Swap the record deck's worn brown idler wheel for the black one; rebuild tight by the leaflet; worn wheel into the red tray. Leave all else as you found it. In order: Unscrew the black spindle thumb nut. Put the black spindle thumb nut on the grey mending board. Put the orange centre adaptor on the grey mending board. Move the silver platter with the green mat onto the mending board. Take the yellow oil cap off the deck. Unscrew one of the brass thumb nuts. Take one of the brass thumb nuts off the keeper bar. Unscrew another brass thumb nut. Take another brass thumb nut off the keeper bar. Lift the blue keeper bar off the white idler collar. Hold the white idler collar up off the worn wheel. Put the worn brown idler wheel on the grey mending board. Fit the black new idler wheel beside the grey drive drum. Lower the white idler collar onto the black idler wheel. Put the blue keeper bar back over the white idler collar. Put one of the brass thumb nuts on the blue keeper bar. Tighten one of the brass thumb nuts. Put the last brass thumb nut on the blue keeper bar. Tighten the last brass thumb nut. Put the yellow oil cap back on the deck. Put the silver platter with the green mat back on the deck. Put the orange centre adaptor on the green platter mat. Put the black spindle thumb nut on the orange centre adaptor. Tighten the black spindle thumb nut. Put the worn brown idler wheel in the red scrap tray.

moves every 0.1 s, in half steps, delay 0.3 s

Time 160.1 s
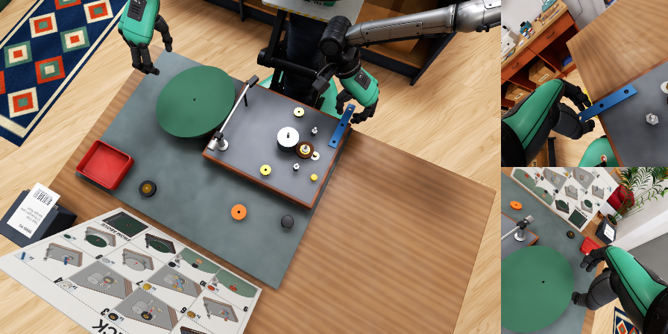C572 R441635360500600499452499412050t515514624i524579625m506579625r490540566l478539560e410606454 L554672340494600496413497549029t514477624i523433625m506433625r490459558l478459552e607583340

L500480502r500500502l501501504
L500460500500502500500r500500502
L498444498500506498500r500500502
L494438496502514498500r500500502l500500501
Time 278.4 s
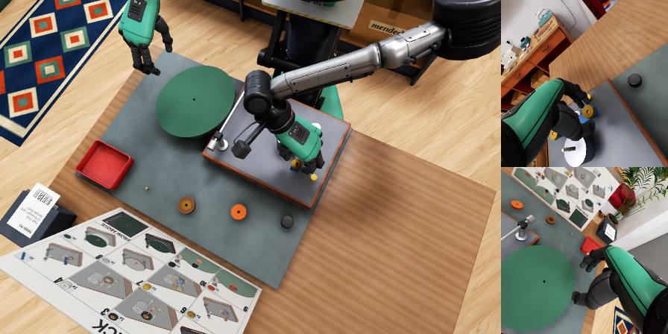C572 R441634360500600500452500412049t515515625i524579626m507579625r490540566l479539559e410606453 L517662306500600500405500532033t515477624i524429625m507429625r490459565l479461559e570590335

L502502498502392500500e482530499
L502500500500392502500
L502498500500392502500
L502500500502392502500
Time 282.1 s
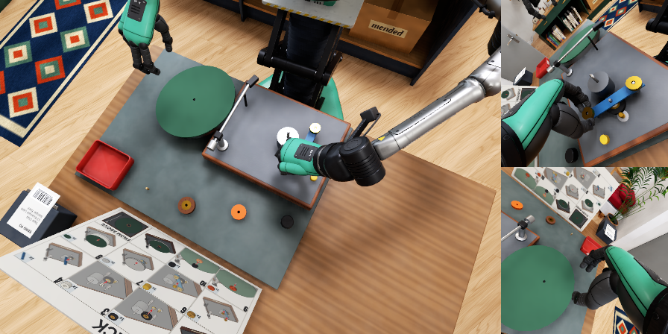C572 R441635360500600500452500412049t515515625i524579626m507579625r490540566l479539559e410606454 L517663305499600499573500432018t516472624i523438625m506440625r490460561l479461554e597599333

L502504500498608498500m500507497e396504503
L500504498498608496500r499499499l500499499
L500502498498610496500
L500502498498610498500
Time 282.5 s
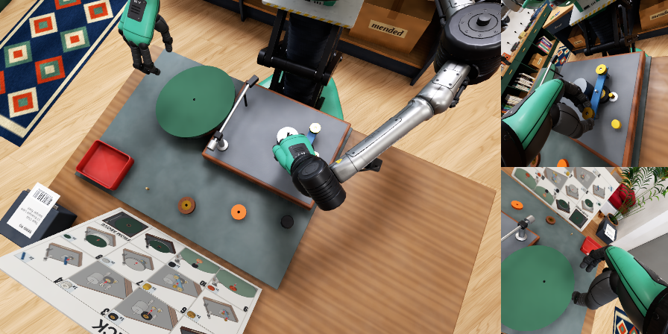C572 R441635360500600500452500412049t515515625i524579626m507579625r490540566l479539559e410606453 L517662306498600500514500401018t515472624i523439625m506440625r490459558l479460552e581602332

L498502498496610498500r500499499l500499500
L498502498496610498500e484466511
L496502498496610498500e494450512
L496500498496610500500
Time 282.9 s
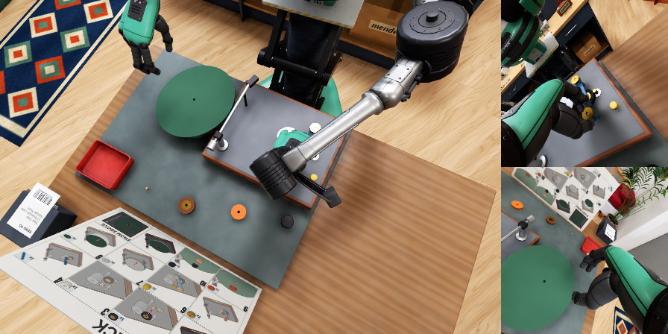C572 R441635360500600500452500412049t515515625i524579626m507579625r490540566l479539559e410606453 L517663306499600501433500426018t515472624i523439625m506441625r490458557l478459551e565600334

L496500500496610500500
L494500500498610500500e538456505
L494500500498610500500
L494500500498612500500
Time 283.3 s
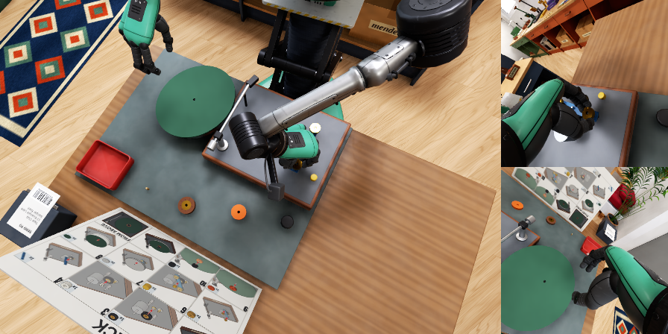C572 R441634360500600500452500412049t515515625i524579626m507579625r490540566l479539559e410606453 L518663305500600501401500484018t515472624i524438625m507440625r490458556l478458551e565593336

L494500502496612500500
L494498502498610502500
L494498502498610502500
L494498502498610502500
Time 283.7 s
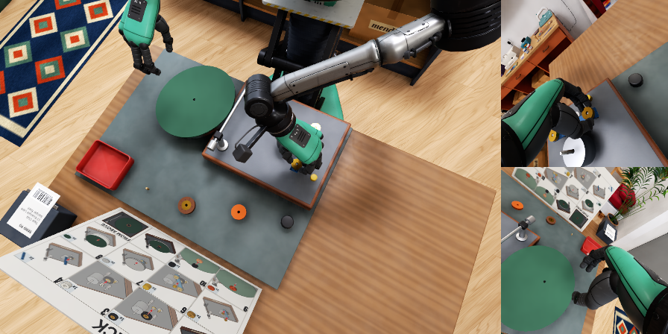C572 R441634360500600500452500412049t515515625i524579626m507579625r490540566l479539559e410606453 L518663305501600501425500566018t515471624i524438625m506439625r490458556l478458551e579584336

L494498504498612502500
L496498504498612502500
L498498504498604502500
L498498504498566502500
